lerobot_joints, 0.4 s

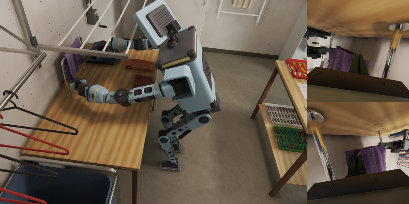R joints 100 17 -61 25 137 -48 94, 806 -164 890, 58 77 -27, -80 60 1, 4. L joints 96 11 -63 35 126 -28 106, 805 58 868, 64 -71 -28, 75 67 1, 3. Torso joints 372. Base. Camera 122 1364 1994, 5 -73 -69, -99 -13 6
{"right_j1.pos": 99.7, "right_j2.pos": 16.9, "right_j3.pos": -61.0, "right_j4.pos": 24.7, "right_j5.pos": 137.3, "right_j6.pos": -47.6, "right_j7.pos": 93.9, "right_grip.pos": 3, "left_j1.pos": 95.6, "left_j2.pos": 11.0, "left_j3.pos": -62.5, "left_j4.pos": 35.4, "left_j5.pos": 126.3, "left_j6.pos": -28.4, "left_j7.pos": 105.7, "left_grip.pos": 3, "t1.pos": 371.8, "forward.pos": 0.0, "left.pos": 0.0, "turn_left.pos": 0.0}

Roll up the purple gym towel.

{"right_j1.pos": 96.6, "right_j2.pos": 26.6, "right_j3.pos": -62.1, "right_j4.pos": 41.9, "right_j5.pos": 138.2, "right_j6.pos": -50.1, "right_j7.pos": 97.4, "right_grip.pos": 5, "left_j1.pos": 94.5, "left_j2.pos": 18.6, "left_j3.pos": -62.7, "left_j4.pos": 47.5, "left_j5.pos": 126.4, "left_j6.pos": -37.1, "left_j7.pos": 107.3, "left_grip.pos": 2, "t1.pos": 372.1, "forward.pos": -0.2, "left.pos": -0.3, "turn_left.pos": 0.0}
